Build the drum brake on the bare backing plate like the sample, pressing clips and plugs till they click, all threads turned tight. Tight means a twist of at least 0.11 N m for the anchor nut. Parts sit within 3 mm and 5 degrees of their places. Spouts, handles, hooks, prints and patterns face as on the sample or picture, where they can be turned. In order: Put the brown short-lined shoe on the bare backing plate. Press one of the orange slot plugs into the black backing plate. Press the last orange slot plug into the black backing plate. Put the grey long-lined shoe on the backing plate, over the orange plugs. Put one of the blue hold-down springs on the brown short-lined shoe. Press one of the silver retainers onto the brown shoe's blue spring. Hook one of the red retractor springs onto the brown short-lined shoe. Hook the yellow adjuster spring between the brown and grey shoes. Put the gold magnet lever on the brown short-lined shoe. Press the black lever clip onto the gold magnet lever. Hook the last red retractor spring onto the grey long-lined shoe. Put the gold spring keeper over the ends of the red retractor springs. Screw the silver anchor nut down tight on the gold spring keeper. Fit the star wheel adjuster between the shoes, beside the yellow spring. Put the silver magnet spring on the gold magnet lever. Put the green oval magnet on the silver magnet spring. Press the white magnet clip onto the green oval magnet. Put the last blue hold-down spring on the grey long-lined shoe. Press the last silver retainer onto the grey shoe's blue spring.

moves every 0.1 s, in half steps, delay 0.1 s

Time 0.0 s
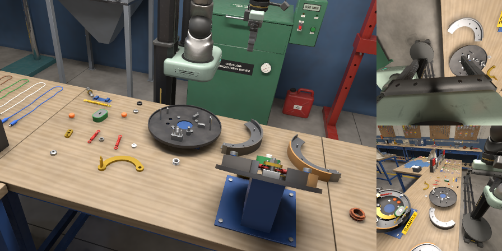C534 R567598534500600500473500404110e526518612

hold
R506508492500506500500
R515518479498512500460
R528536457496524500460
R541552438494536500481
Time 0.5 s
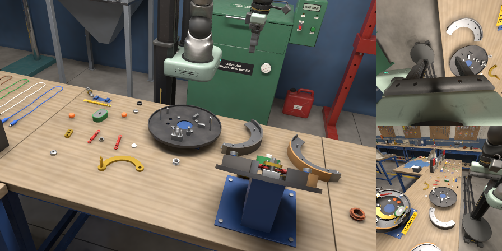C534 R570601531500600499466499406070e526518609

R547562426494542498500
R549564424494544498500
R549564424494544498500
R551566424494544498500
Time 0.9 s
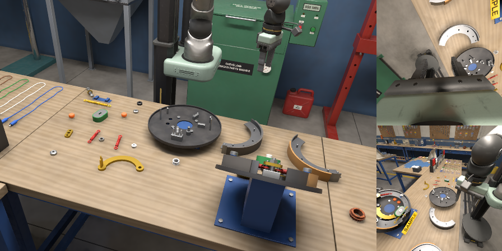C534 R580615515500600496438496422060e528526589

R551566422492546496500
R549564424492546496500
R549564424492544496500
R549566424492544496500
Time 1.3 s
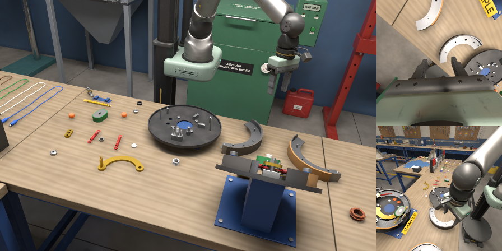C534 R591629498500600491415495448060e538538572

R549568424492542494500e548574442
R549568426492542494500e548580446
R545570428492540494500
R543574432492538494500
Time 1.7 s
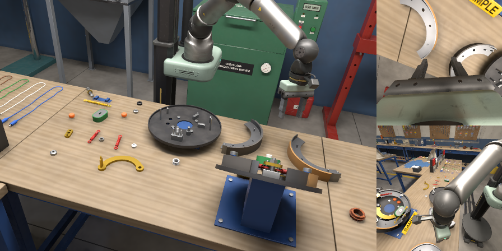C534 R602645481499599486402497479060e550554559

R534570443494532494500
R526562459496524496500
R515548475496514498500
R506532488498506498500
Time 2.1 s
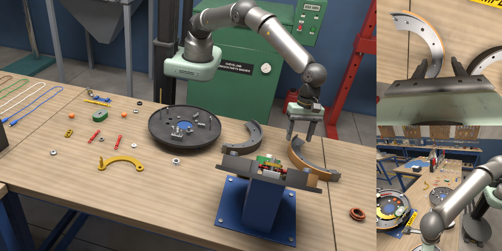C534 R609660471499599483400499500060e560573552

R500516496
hold
hold
hold
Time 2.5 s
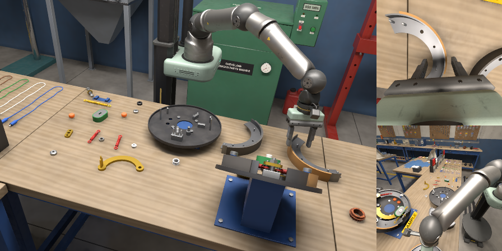C534 R610663470500599483400500502060e561577551

hold
R500518500
R500536500
R500542500
R500536500
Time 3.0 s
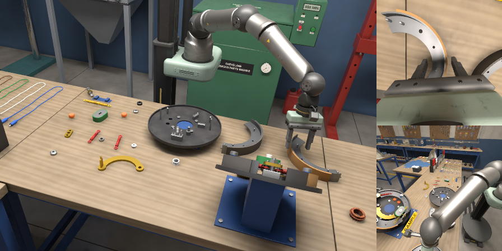C534 R610667470500599483400500502060e562579550

R500526500
R500518500
R500508500
hold
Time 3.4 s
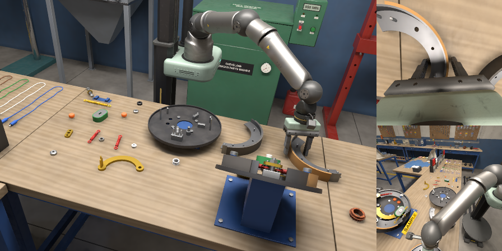C534 R610673470500599483400500502060e562582549

hold
R500500500500500500460
R500500500500500500460
R500500500500500500460
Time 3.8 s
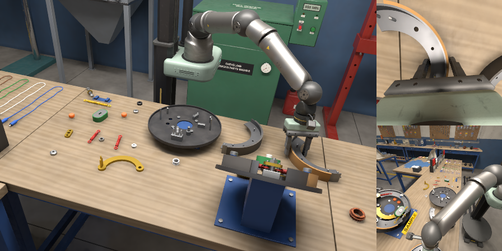C534 R610674470500599483400500502043e562582549

R500500498500500500490
R500500498500500500490
R500500500500500500490
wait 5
R500482500
R494462502502496500500
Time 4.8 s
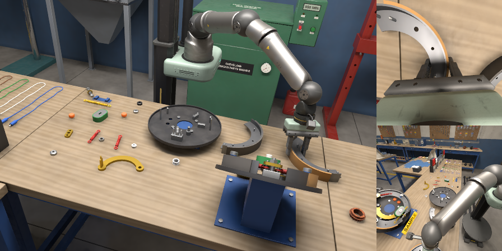C534 R610673470500598483400500502043e562582549

R478434501502478502500
R458416504502462504500
R440424510504448504500e434436503
R429446511506438504500
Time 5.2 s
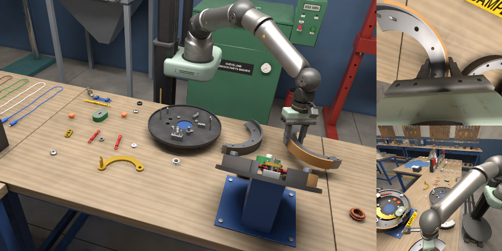C534 R603660471500599486402497480043e557574550

R423466511506434504500
R425474513504432502500
R425482513504434502500
R425486511506434502500
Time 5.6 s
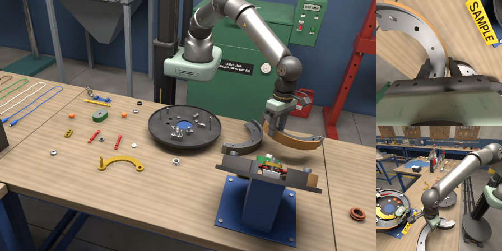C534 R586653474503600492426497433043e541564550

R425492511506434500500
R423494511504434498500
R425494513504434496500e424496501
R427496513504434496500
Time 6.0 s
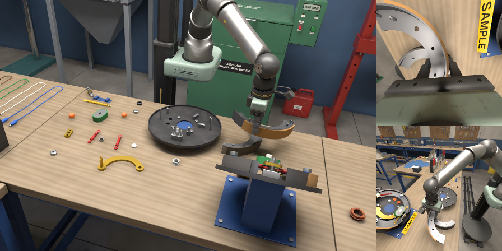C534 R569652476504600499469500405043e526561551

R425498511504434494500
R425496513504434492500
R423496513504432492500
R425496513504434492500
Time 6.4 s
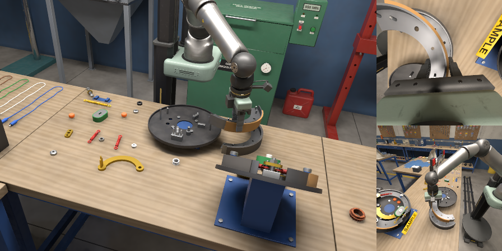C534 R552652479507600505522503402043e511562551

R429496513502436490500
R431496513502440490500e438518505
R442496510502448492500
R454498506502460492500
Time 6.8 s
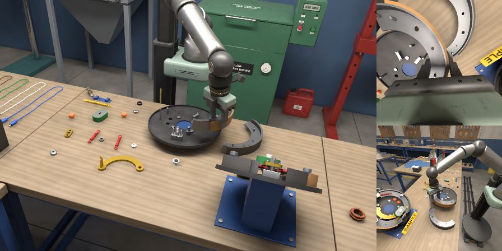C534 R537652482509599511566502424043e497564553

R470498507502474494500
R482496505502484496500
hold
hold
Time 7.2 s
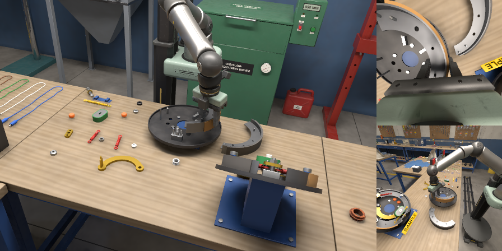C534 R531652483511599513579499438043e491566555

R500496500504500500500
hold
hold
hold
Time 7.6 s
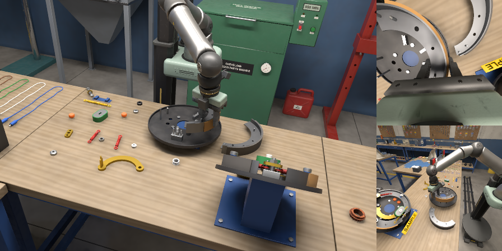C534 R531652483511598514579500438043e491566554

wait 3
R500500500
R498506500502498500500
R498508500
R500508500
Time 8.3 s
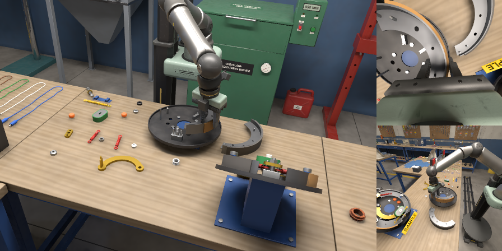C534 R530653483510598514579500439043e491567554

R500506502
R500508502
R498512502
R500518500
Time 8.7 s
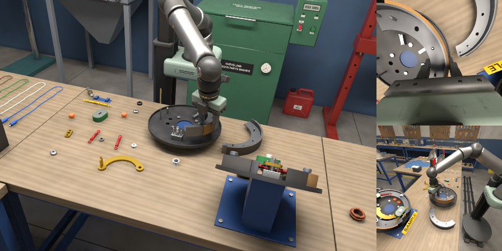C534 R530656483510598514579500439043e491568553

R500518500
R500518500
R500520502
R500518502
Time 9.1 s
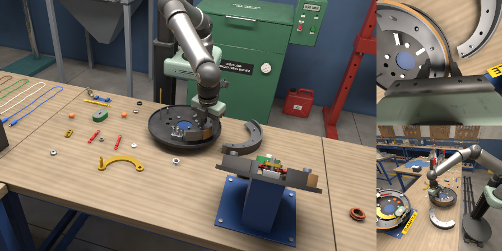C534 R530661483510598514579500439043e491570552

R500508500
R500500500
hold
hold
R500500500498500500510
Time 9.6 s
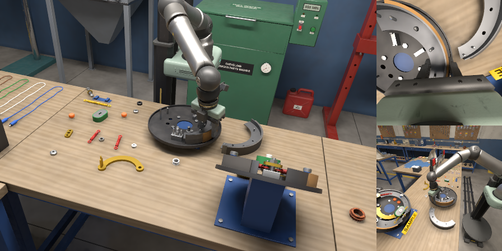C534 R530663483510598515579501439043e491572551

R500500500498500500505
hold
hold
hold
hold
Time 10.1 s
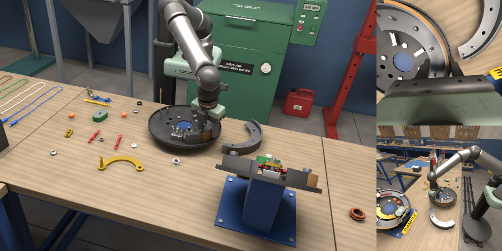C534 R530663483510598514579500439048e491572551

R500484500
R500464500
R500450500
R500446500
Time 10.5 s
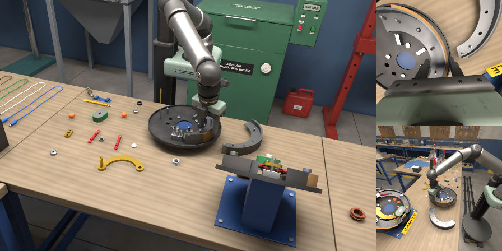C534 R530658483510599514579500439048e491570552

R500458500
R500474500
R500488500
hold
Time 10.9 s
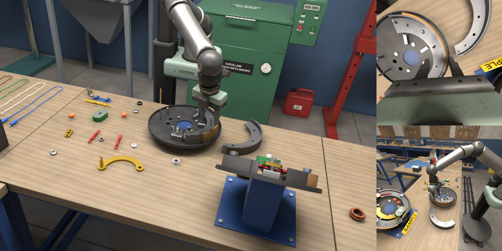C534 R530650483510599514579500439048e492565555

hold
hold
B499500497
B498500489
B496500476
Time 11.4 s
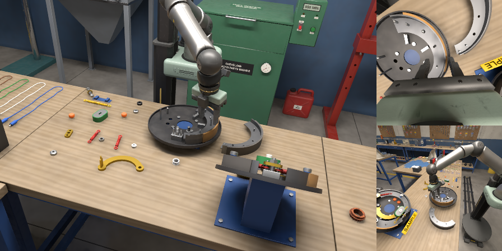C534 R529650483510598514579500439048e491565555

B493500464
B491500453
B490499444
B488499436
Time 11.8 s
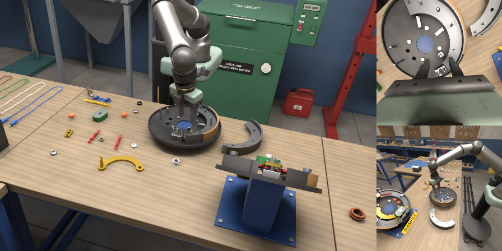C534 R507650483512598512571500429048e481565558

B487498430
B486497427
B486497426
B487495426
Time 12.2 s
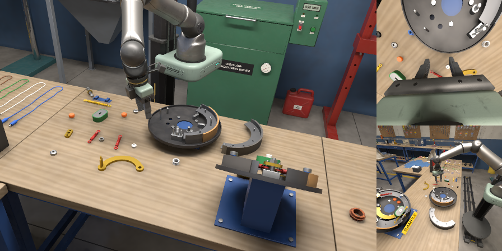C534 R468650489515598510554500416048e459565568

B488495429
B488495434
B490495442
B492495450
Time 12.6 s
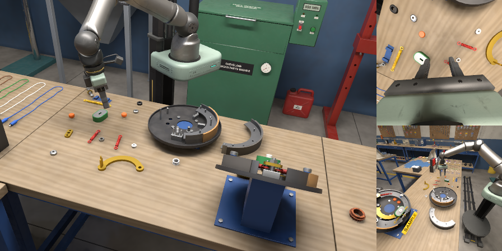C534 R432650502516598506534500406048e440565582

B494496461
B496497472
B498498484
hold
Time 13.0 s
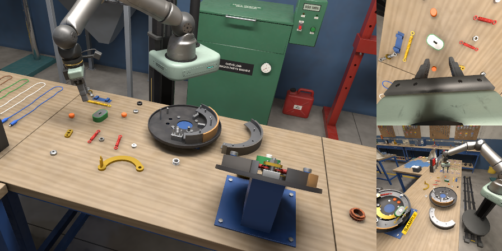C534 R414650511517598504524500403048e430565591

hold
hold
hold
hold
R496494501501508502500
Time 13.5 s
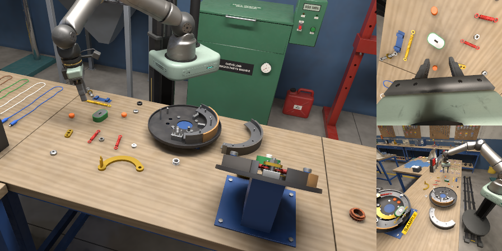C534 R414650512517598504523500403048e429565592

R487490502501518504492
R471492504503538510500
R458500507504556515500
R452508509504564515500
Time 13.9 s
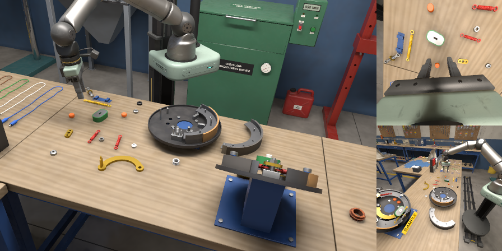C534 R410649512513599503507502400040e430563592

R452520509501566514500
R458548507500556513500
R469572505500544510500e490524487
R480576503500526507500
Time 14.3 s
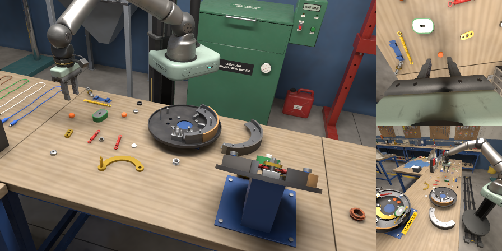C534 R400654514503600500461502408040e432562591

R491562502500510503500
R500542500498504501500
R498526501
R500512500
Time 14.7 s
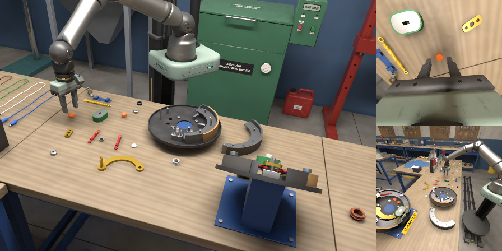C534 R397668514500600500449500414040e430567588

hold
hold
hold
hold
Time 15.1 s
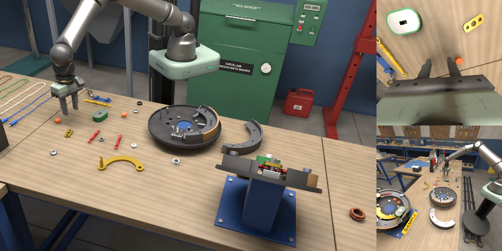C534 R397670514500600500449500414040e429568588

hold
R488500487500510500500
R473500473500520500500
R465502463500526500500
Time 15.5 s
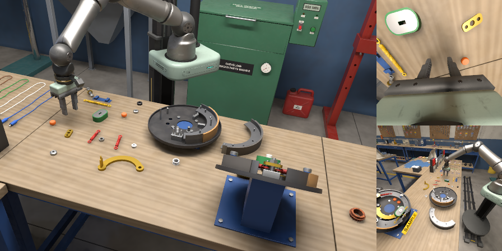C534 R396669513500600500446500416040e429569587

R463500460500530500500
R469500468500524500500
R480500480500514500500
hold
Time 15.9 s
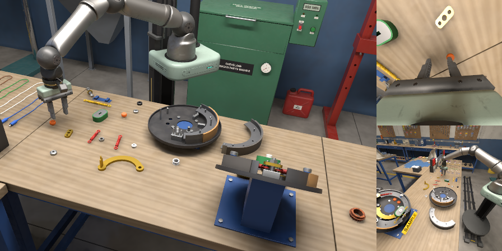C534 R389670505500600500431500428040e430578579

hold
R500500500
hold
hold
R494500495500510500500
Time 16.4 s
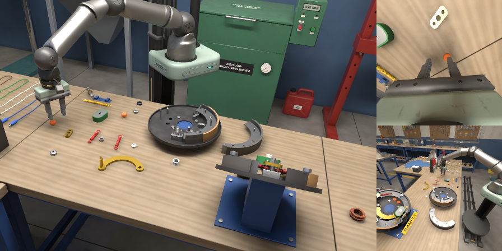C534 R388669504500600500429500430040e430580578

R489500488500522500500
R486500485500528500500
R486500485500530500500
R489502488500524500500
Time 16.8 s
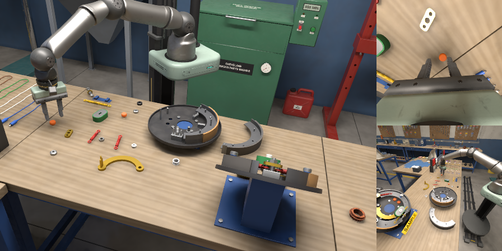C534 R385669502500600500418500443040e431582575

R493500490500514500500
hold
R498500501501502502500
hold
